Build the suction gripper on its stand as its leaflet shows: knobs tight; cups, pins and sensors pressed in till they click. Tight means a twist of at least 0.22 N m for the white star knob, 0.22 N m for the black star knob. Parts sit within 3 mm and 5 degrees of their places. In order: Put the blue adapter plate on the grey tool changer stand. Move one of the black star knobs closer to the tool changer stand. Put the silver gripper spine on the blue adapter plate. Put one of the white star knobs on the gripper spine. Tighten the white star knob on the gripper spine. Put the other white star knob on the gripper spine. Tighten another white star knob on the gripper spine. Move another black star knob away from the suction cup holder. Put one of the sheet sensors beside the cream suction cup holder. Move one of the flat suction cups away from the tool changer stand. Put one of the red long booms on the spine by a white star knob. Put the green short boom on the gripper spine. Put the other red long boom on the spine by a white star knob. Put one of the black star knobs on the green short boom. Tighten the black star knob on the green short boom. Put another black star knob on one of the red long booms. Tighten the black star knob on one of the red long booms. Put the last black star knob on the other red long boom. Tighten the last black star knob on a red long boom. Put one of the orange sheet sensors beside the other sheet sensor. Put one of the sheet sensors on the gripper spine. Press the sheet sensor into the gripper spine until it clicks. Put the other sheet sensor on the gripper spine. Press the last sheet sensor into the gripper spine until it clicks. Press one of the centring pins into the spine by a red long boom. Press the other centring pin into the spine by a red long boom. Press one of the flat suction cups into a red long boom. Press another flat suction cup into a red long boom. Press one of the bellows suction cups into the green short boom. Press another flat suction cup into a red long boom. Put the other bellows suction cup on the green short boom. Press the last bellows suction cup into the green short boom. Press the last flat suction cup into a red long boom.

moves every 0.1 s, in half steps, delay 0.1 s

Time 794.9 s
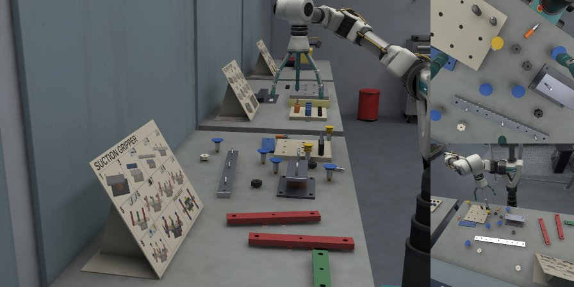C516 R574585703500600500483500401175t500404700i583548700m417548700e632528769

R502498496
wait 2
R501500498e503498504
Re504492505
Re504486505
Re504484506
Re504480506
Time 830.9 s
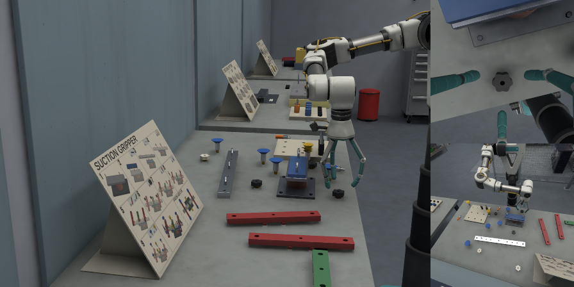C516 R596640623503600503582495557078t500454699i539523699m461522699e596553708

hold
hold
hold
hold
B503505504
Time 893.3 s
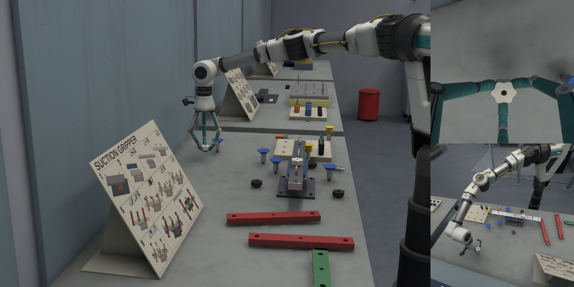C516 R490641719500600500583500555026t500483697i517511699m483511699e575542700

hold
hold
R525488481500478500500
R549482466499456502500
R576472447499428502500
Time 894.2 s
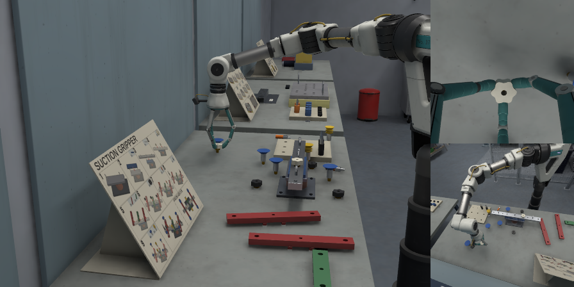C516 R504636710498600501548500588026t500483697i517511699m483511699e592536710

R609462423500394500500
R609462423500394500500
R609464423500394500500e583480522
R609464423500394500500e579484518
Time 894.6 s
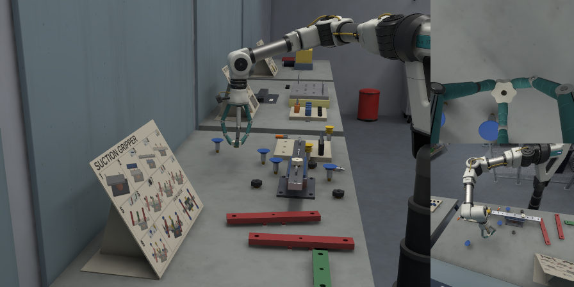C516 R522630697497600500489500599026t500483697i517511699m483511699e608531716

R609464423500394500500e579488513
R608462425500394500500
R608464425502394501500
R608464425502394501500
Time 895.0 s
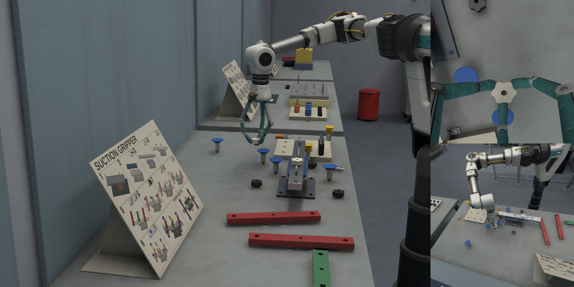C516 R539624685496600499433498574026t500483697i517511699m483511699e622528719

R606466424502394501500e571488502
R602468426502396501500
R595474432502400501500
R575488449502416501500
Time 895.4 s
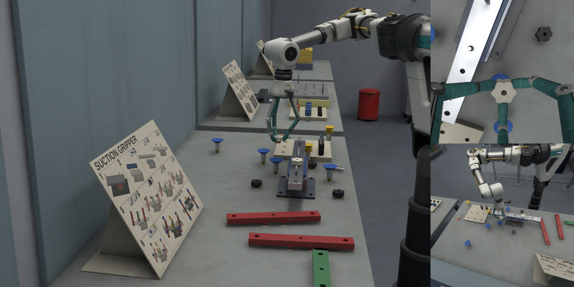C516 R557619672496600499403496522026t500483697i517511699m483511699e633526719

R552500464503436499500
R526504480503462499500t500539482m555467462
R510502489500480500500
R503500495
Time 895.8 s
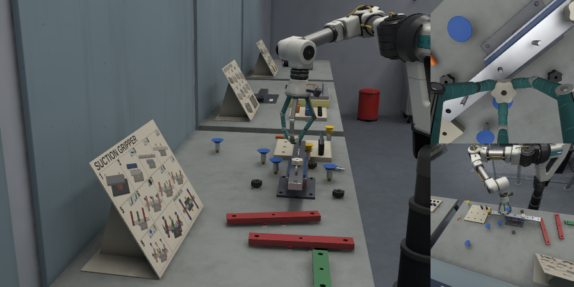C516 R567618666496600499402495481026t500483697i517511699m483511699e638524719

R504498497498498499500
hold
hold
R510502489
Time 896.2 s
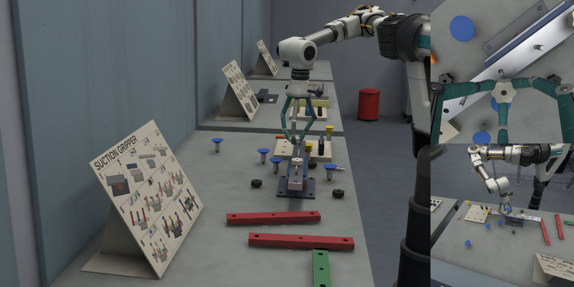C516 R567618665496600498403495478026t500483697i517511699m483511699e639523719

R518506482502502501500
R522508480
R521508481
R513508488t500539483i443468461
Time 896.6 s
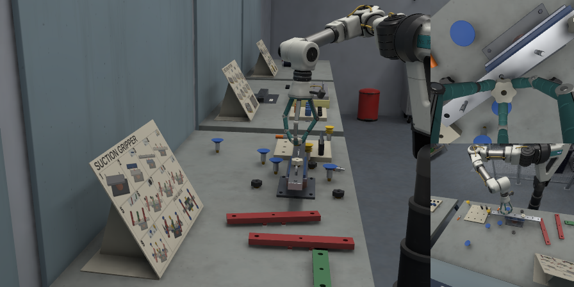C516 R570619664496600498402495479026t500483697i517511699m483511699e639523719

R506508492
R502508496
R502508496
R501510498e501510498
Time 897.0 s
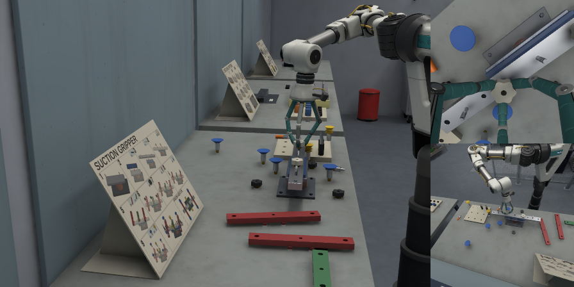C516 R571621662496600499402495479026t500483697i517511699m483511699e638523719

R501510498e500506500
Re503506499
R501502498
hold
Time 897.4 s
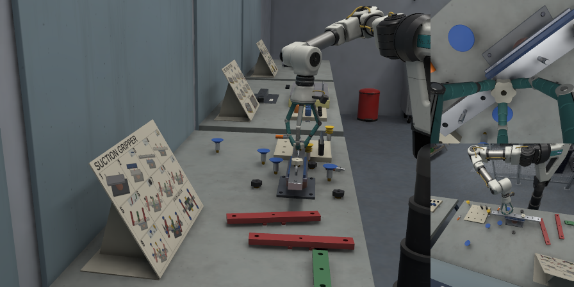C516 R571623662495600499402495479026t500483697i517511699m483511699e638524719

hold
hold
R502498496503500499500
Rt500538484i444467461m556468462
R499500497502500496500
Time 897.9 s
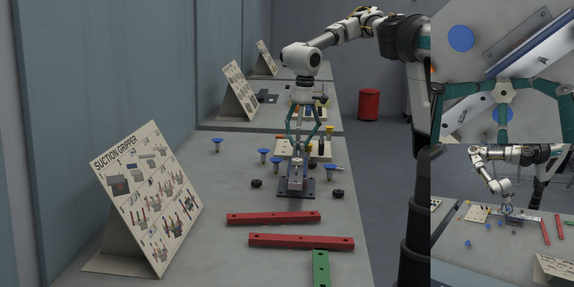C516 R571623662496600499402495479026t500483697i517511699m483511699e638524719

R496506495502500492500
R496508495500524491500
R497506496501566494500
R499502497499606497500
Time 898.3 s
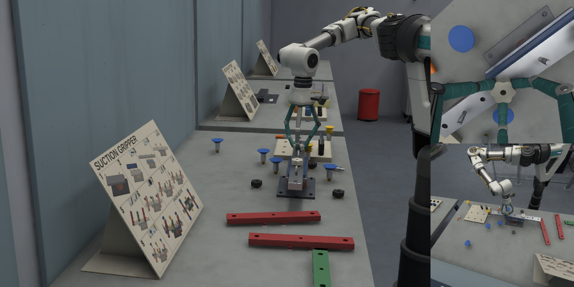C516 R571624662499600500402499481026t500482698i517510698m483510698e634525719

R501504498501628498500e504508502
R501504498500636500500
R501502498500638500500
R501502498502638501500
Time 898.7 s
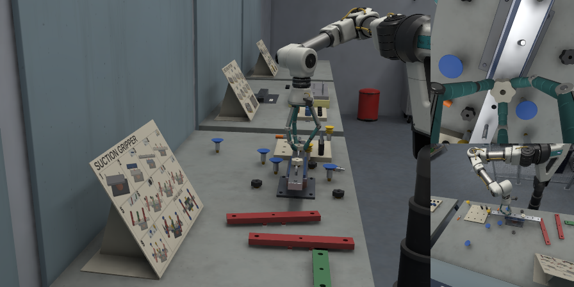C516 R571624662500600500410500544026t500482698i517509698m484510698e633526719

R501502498502638501500e506506501
R501504498500638500500t500540482i443470462m554468463
R501504498500638500500
R501504498500638500500e506508501
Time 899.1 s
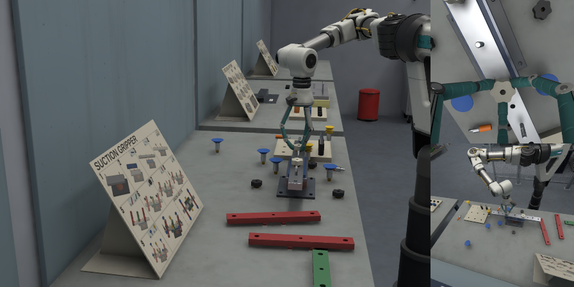C516 R570624662500600500468500595026t500482698i518509698m484510698e633526719

R501502498500638500500
R501502498502638501500
R503502499502638501500e504506500
R503502499500638500500
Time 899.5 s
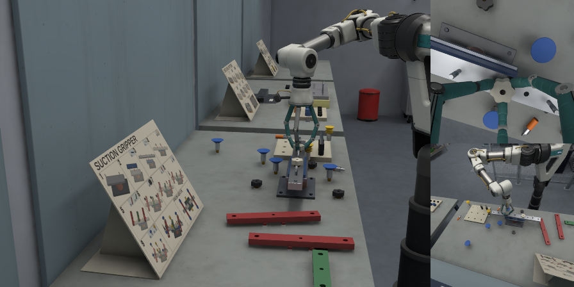C516 R570624662500600500545500590026t500481698i517509698m484510698e634527719

R503502499500640500500e509512500
R503502499500640500500
R503502499502640501500
R503502499502638501500e506508501
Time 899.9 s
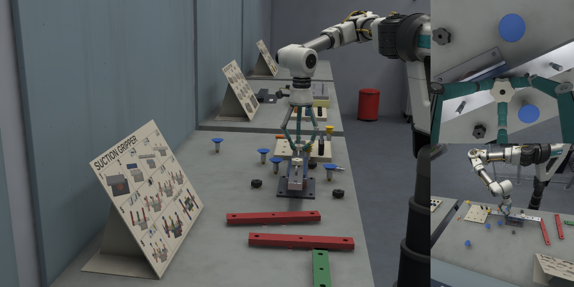C516 R570624662500600500595500531026t500481698i517509698m484510698e634529720

R503502499500638500500i443471462m554468463
R503502499500638500500
R503502499500638500500e504506500
R502502496502638501500
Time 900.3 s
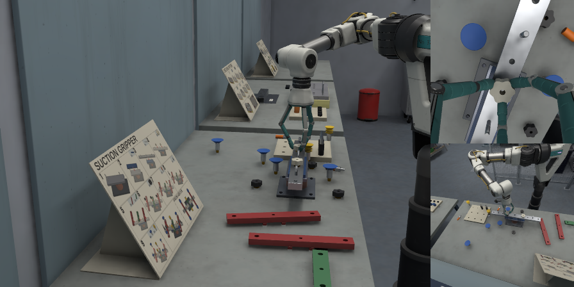C516 R570624662500600500589500454026t500481698i517509698m483510698e634530720

R502502496502638501500
R504502497500638500500e504508500
R501502498500640500500
R501502498500640500500e508510502
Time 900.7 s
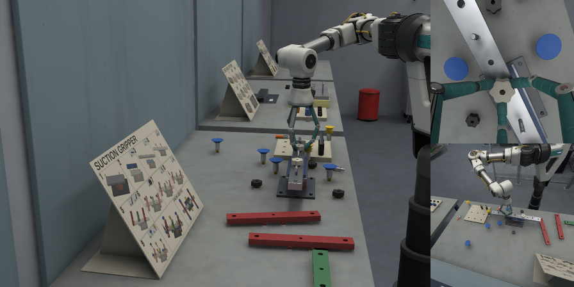C516 R570624662500600501531501405026t500481698i517509698m483509698e634530720

R502502496502640501500
R502502496502614501500
R502502496500572500500
hold
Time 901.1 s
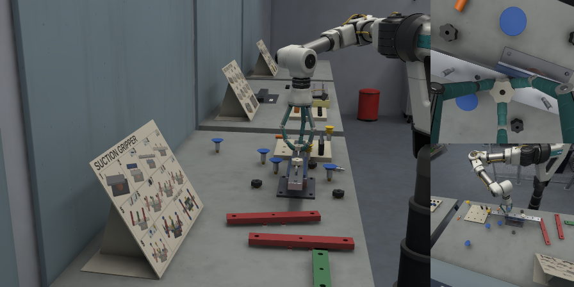C516 R570624662500600501456501410026t500481698i517509698m483509698e634531720

R501502498500512500500
hold
hold
hold
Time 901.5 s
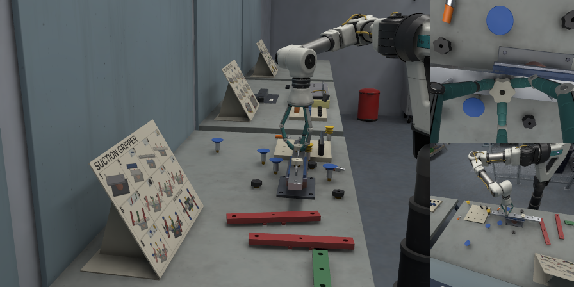C516 R570624662501600500443501418026t500481698i517509698m483509698e634531720

R501502498500498500500t500531488i455477475m543474475
Rt500511497i483491494m516491494
Rt500499500i500500501m500500501
R501502498500492500500t500499500i501501500m499501500
R501502498500454500500t500499500i501501500m499501500e506502501
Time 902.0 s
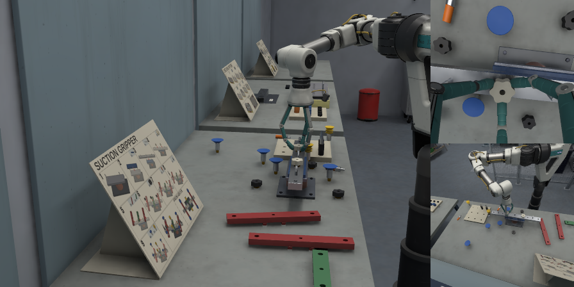C516 R570624662501600500444501417028t500480698i518510698m482510698e634531720

R502502496500412500500t500498500i501501500m499501500
R502500496500378500500t500495500i504501500m497502500e504502502
R502498496500362500500t500494500i505502500m496503500
R502496496500358500500t500494501i505502500m496503500
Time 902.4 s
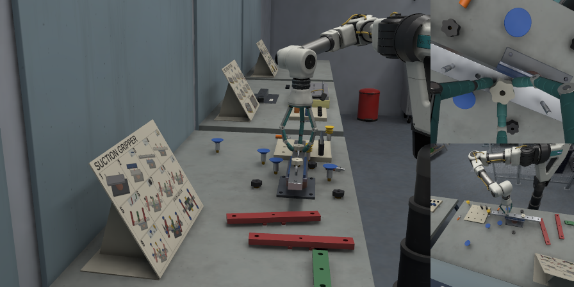C516 R570625662500600500480501402035t500476698i520512699m479511699e634531720

R501496498500356500500t500498501m497502501e504492500
R501496498500356500500i501501501m499501501
R501496498500356500500
R501498498500356500500e504492500
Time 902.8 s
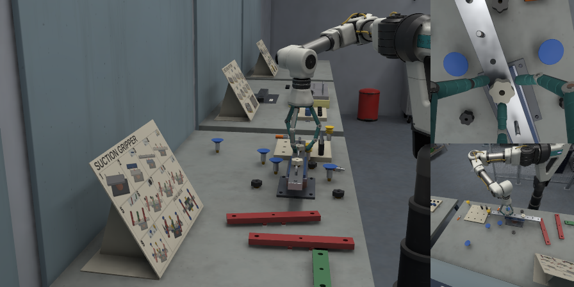C516 R570625662500600501558501419045t500472699i525514699m475515700e634530720

R502498496500356500500
R501496498500356500500e507498499
R503496499500356500500
R501496498500356500500
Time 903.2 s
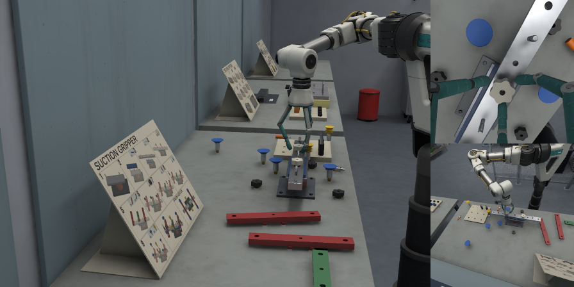C516 R570625662500600501599500488045t500472699i525515700m475515700e634529720

R502498496500358500500i499500500e506492501
R502498496500358500500
R501498498500356500500e507498499
R503498499500356500500
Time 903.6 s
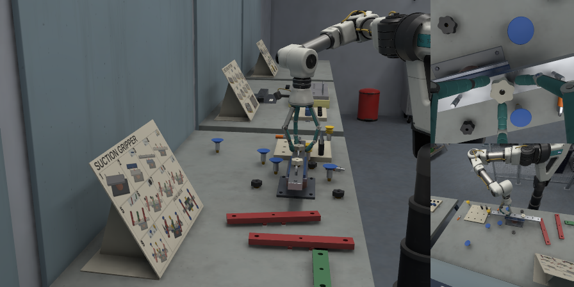C516 R570624662499600500576500565044t500472699i525515700m475515700e634528720

R501496498500356500500
R501496498500356500500e505496498
R502496496501356498500
R502496496501356498500
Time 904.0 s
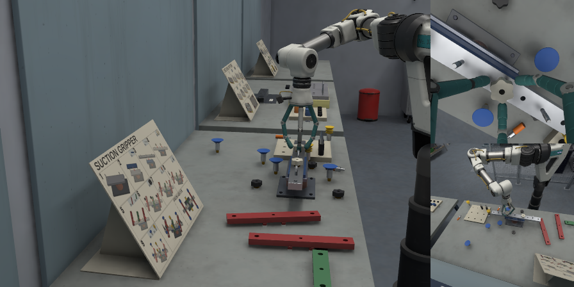C516 R570624662499600500504500600044t500472699i524515700m475515700e634527719

R501496498499356497500e502496501
R501498498498356499500
R501498498498356499500
R502498496500356500500e502492501
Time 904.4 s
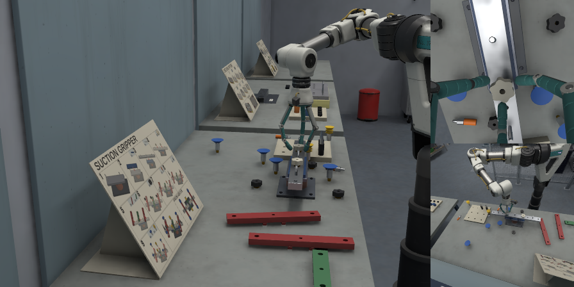C516 R570624662500600500429500570044t500472699i524515700m475515700e633526719

R502496496500364500500
R502496496500402500500
R501498498
hold
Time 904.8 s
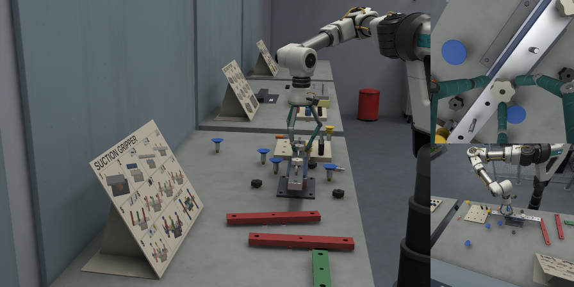C516 R570624662500600500400500502044t500472699i524515700m475515700e633525719

hold
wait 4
R501500498
hold
hold
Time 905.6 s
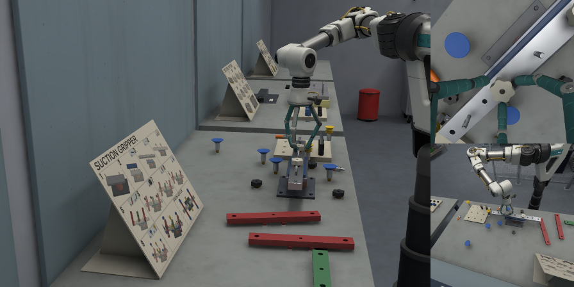C516 R570624662500600500400500494044t500472699i524515700m475515700e632525719

R501498498
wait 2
Rt500505500i495497500m505497500
R501498498500508500500t500511500i491494500m510494500
R501498498500546500500t500505499i493495498m507496498e509506500
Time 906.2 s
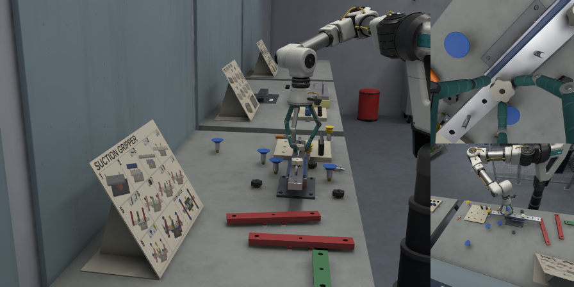C516 R570624662500600500400500494038t500475699i522513700m478513700e632525719

R501498498500588500500t500500501i499499500m501499500
R501498498502622501500t500506498i492496497m506496498
R502498496502636501500t500516496i481491494m517489495e511508501
R502498496502642501500t500525491i470485488m528483488
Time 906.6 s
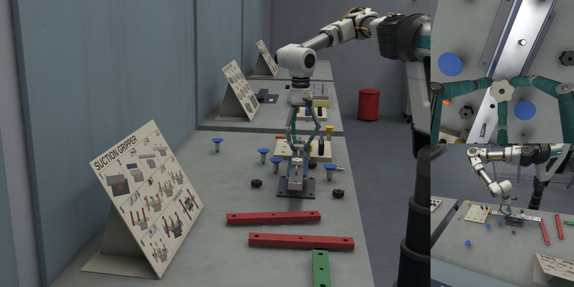C516 R570624662500600500409500542030t500478700i519510699m483511699e633525719

R501498498500644500500t500525491i469484487m529483487
R501498498500644500500t500517495i478489492m521487492
R501496498502644501500t500516495e508502502
R501496498502642501500t500519494i476487491m523485490
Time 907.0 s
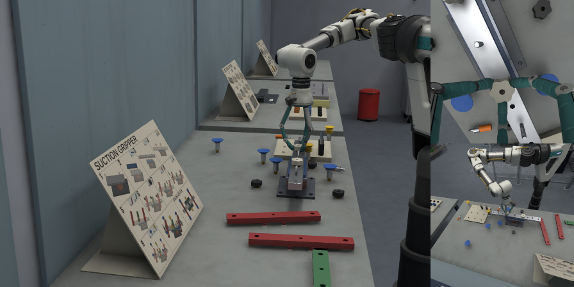C516 R570624662500600500469500595028t500480699i518510699m483510699e633526719

R499498497501642503500t500516495i479489492m521487492e509508500
R501498498501644503500t500518495i478488492m522486491
R501498498502644501500t500520493i475486490m526485489e513512502
R501496498500644500500t500522492i472484488m529483487
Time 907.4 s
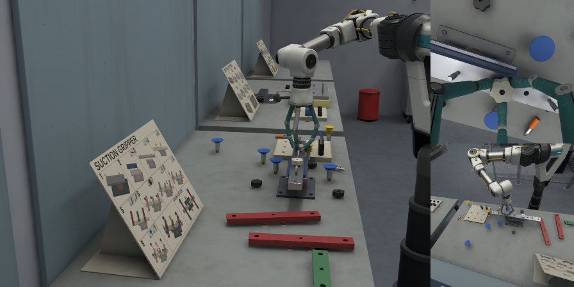C516 R570624662499600500549500587028t500480699i517511699m483510699e633527719

R499498497500644500500t500520493i475486490m526485489
R501496498500644500500t500517495i478488492m523486491
R501496498502644501500t500519494i475486490m526485489e508508502
R501498498502644501500t500517495i477487492m523486491
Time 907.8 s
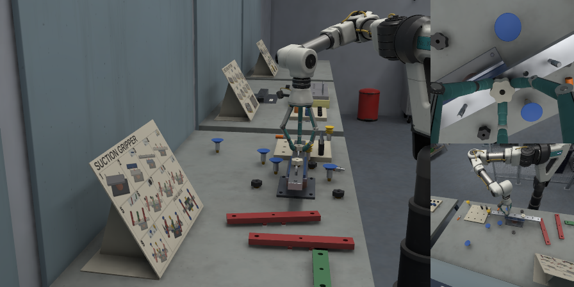C516 R570624662500600500597500523028t500480699i517511699m483510699e634528719

R501498498502642501500t500516495i479488492m521487491
R501498498502642501500t500518495i476486491m524485490e504506502
R501498498502644501500t500515495i479488492m521486491
R501498498502644501500
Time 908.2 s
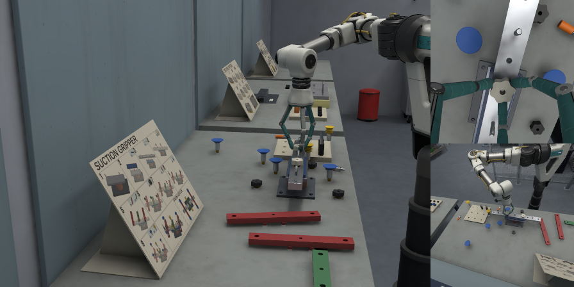C516 R570624662500600501583500445028t500480699i518511699m483511699e634529720

R501498498502644501500e508508502
R501496498500644500500
R500496500499644502500
R501498498501642503500i478489492e511506501
